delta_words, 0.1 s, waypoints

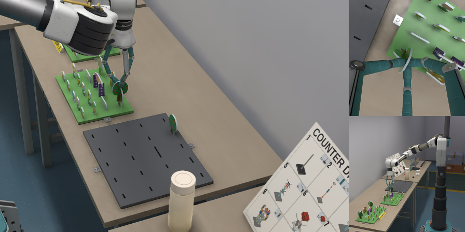R -117 1034 1532, -4 100 1, -38 -3 92, 3, tips 0 -10 198, 5 4 199, -5 4 199. Base. Camera 1124, 3 60 80, 100 -5 0

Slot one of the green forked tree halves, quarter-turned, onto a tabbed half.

R up 6 ccw 1 open 4t500498500i502501500m498501500 B500500500
